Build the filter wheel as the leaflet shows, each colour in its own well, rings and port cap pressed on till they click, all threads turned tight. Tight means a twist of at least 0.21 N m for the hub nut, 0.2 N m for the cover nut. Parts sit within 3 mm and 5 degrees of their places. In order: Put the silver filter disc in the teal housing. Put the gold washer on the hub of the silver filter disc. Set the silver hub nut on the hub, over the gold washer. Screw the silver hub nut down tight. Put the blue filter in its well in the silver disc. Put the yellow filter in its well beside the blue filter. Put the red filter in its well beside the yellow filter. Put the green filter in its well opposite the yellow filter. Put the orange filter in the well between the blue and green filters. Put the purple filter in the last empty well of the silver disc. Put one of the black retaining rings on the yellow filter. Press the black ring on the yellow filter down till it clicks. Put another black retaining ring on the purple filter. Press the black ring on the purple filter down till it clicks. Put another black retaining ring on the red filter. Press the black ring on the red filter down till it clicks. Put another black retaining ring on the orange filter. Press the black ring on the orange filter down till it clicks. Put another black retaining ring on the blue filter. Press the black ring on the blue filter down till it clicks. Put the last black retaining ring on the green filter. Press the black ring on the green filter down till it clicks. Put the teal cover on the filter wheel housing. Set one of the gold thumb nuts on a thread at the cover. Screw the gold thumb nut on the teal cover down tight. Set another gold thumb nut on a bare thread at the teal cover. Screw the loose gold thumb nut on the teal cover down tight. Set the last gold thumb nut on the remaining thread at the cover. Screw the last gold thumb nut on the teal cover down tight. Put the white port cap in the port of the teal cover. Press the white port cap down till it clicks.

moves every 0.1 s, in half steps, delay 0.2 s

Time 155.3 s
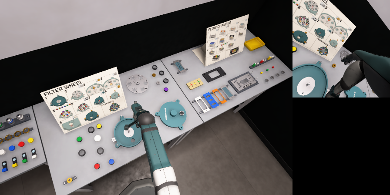C561 R503732348499600500479500598096t515488623i521606624m504606625e532664236

hold
Rm500498500
Ri498500500m500481499
Ri496500500m500456485
Ri495500500m501444462
Rm502457456
Ri498500500m502480467
Rm501495486
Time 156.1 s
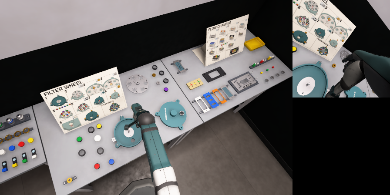C561 R503732348499600500479500598074t515488623i517605624m505548593e532664236

Rm501498493
Rm500500495
R500498500
R500494500e500494500
R500486500e500486500
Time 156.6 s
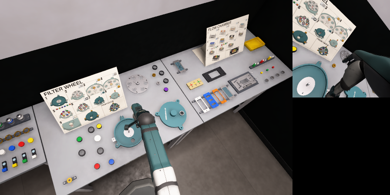C561 R503732348499600500479500598072t515488623i516605624m506543575e532664236

R500480500e500478500
R500474500e500472500
R500468500e500468500
R500462500e500464500
R500456500e500460500
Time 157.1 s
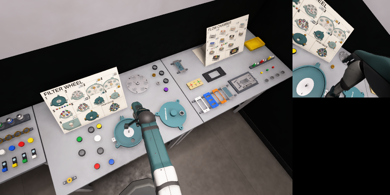C561 R503726348499600500479500598072t515488623i516605624m506543574e532658236

R500452500e499458498
R500452500e499458498
R500456500e500458500
R500456500e500458500
R502458499e500458500
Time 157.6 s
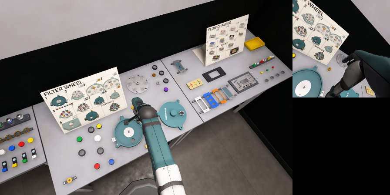C561 R503712348499600500479500598072t515488623i516605624m506543574e532647235

R502460499e500458500
R500460500e500458500
R500458500e500458500
R500458500e500458500
R500456500e500458500
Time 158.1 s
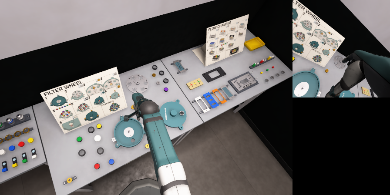C561 R503701348499600500479500598072t515488623i516605624m506543574e532635235

R500458500e500458500
R500458500e500458500
R500460500e500458500
R500458500e500458500
R500458500e500458500
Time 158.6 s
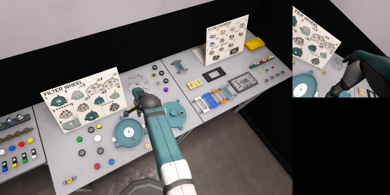C561 R503689348499600500479500598072t515488623i516605624m506543574e532624235

R500460500e500458500
R500458500e500458500
R500458500e500458500
R500456500e500458500
R500458500e500458500
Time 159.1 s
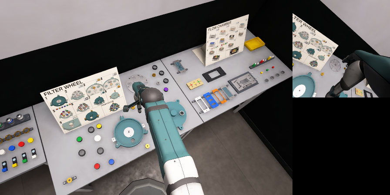C561 R503678348499600500479500598072t515488623i516605624m506543574e532612235

R500460500e500458500
R500460500e500458500
R500456500e500458500
R500458500e500458500
R500460500e500458500
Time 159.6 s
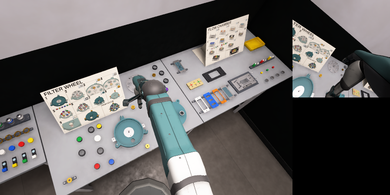C561 R503665348499600500479500598072t515488623i516605624m506543574e532600235

R500460500e500458500
R500458500e500458500
R500456500e500458500
R502458499e500458500
R502458499e500458500
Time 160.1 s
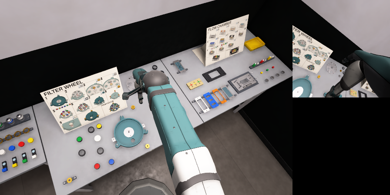C561 R503654348499600500479500598072t515488623i516605624m506543574e532589235

R500456500e500458500
R500458500e500458500
R500458500e500458500
R500458500e500458500
R500460500e500458500
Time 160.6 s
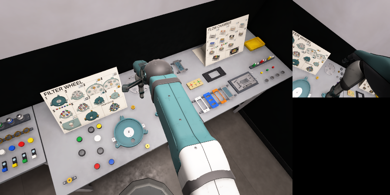C561 R503643348499600500479500598072t515488623i516605624m506543574e532577235

R500464500e501460502
R500468500e499460503
R500476500e499466503
R501482502e501478502
R501488502e500488500
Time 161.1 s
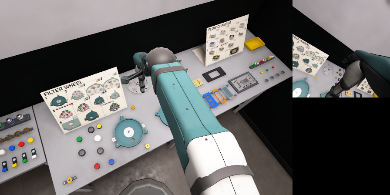C561 R503634348499600500479500598072t515488623i516605624m506543574e532566236

R500494500
hold
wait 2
B500500498
B500500491
B500500481
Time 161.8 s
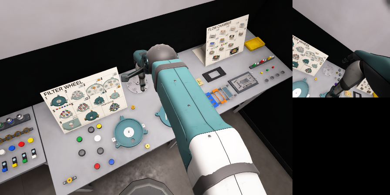C561 R503633348499600500479500598072t515488623i516605624m506543574e532565236

B500500470
R503498501 B500500461
B500500452
R502500499 B500500444
B500500436
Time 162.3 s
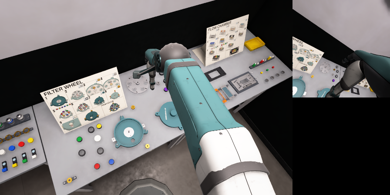C561 R520632351499600500491500600072t515488623i516605624m506543574e535565236

B500500430
R503500501 B500500426
B500500424
B500500422
B500500421
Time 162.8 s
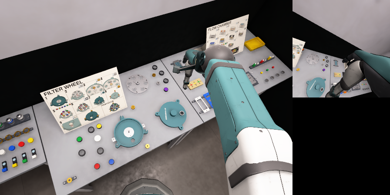C561 R554633351499600500515500599072t515488623i516605624m506543574e542565236

B500500422
B500500425
B500500429
B500500434
B500500440
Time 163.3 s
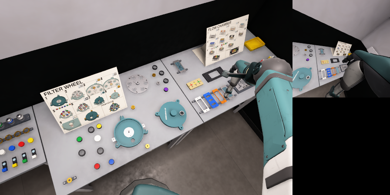C561 R598633339499600500546500589072t515488623i516605624m506543574e549565234

B500500448
R500498500 B500500457
B500500466
B500500476
R498500501 B500500486
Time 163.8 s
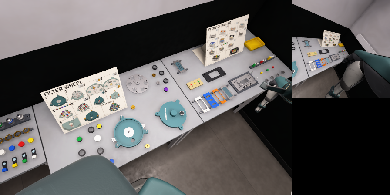C561 R619633327499600500561500580072t515488623i516605624m506543574e553565231

B502500495
B508500500
B519500502
B530500501
B540500501
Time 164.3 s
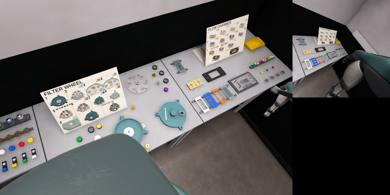C561 R624632325500600501563500577072t515488623i516605624m506543574e556565234

B549500501
B556500501
B561500501
B565500502
B566500502
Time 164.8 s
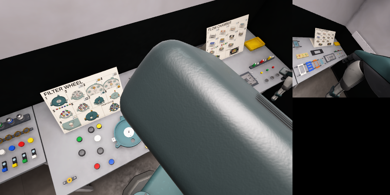C561 R642632348500600501563500578072t515488623i516605624m506543574e573565255

B565500501
B562500501
B558500501
B551500501
B543500501
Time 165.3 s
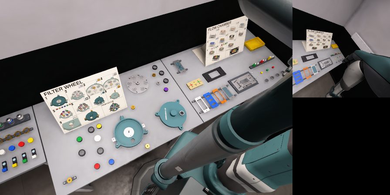C561 R664633376499600500563500578072t515488623i516605624m506543574e595565282

B533500501
B522500500
B511500500
B503500502
B500500507
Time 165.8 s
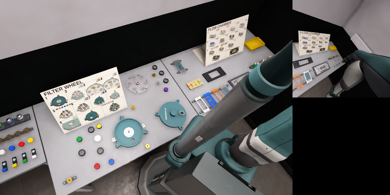C561 R674633388499600500563500578072t515488623i516605624m506543574e605565294

B500500515
B500500523
R499500503 B500500530
B500500537
B500500544
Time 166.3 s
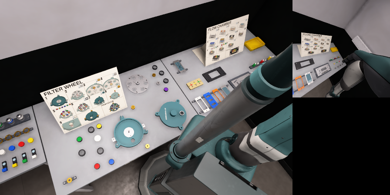C561 R666633394499600500557500582072t515488623i516605624m506543574e604565295

B500500550
B500500555
R498500501 B500500561
B500500566
B500500570
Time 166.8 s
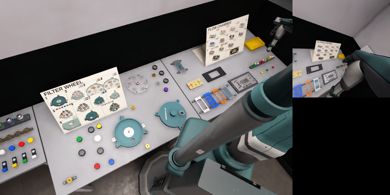C561 R641632406499600500540500592072t515488623i516605624m506543574e599565298

B500500574
B500500577
B500500579
B500500581
B500500582
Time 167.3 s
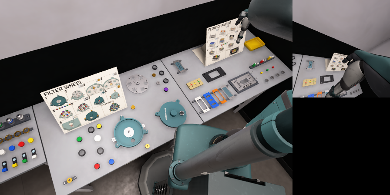C561 R602632415499600500512500599072t515488623i516605624m506543574e593565299

B500500583
B500500583
B500500582
B500500580
B500500578
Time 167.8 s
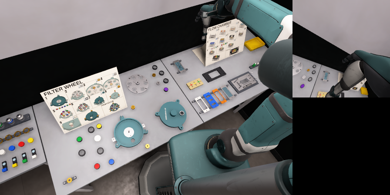C561 R561632413499600500484500599072t515488623i516605624m506543574e585565299

B500500575
B500500570
B500500566
B500500562
B500500557
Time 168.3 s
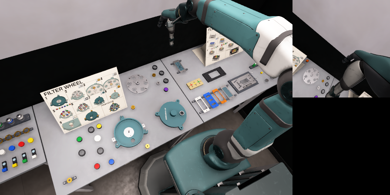C561 R520632398499600500454500589072t515488623i516605624m506543574e578565297

B500500551
B500500545
B500500538
R501500502 B500500531
B500500524
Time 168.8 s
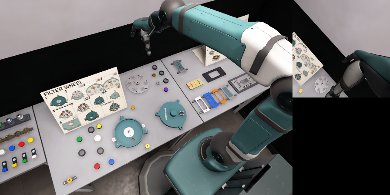C561 R499632383499600500439500579072t515488623i516605624m506543574e574565294

B500500516
R503500501 B500500509
hold
R500500500
hold
